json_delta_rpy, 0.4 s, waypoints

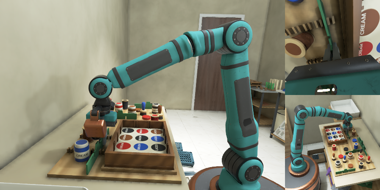R 715 49 34, 0 0 -100, -99 13 0, 4. Camera 619 707 366, -9 -97 -21, -100 9 3

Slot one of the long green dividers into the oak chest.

{"arm": {"position": {"x": -4.3, "y": -1.1, "z": 50.7}, "rotation": {"roll": 0.0, "pitch": -0.1, "yaw": -0.5}, "grip": 0.00}}
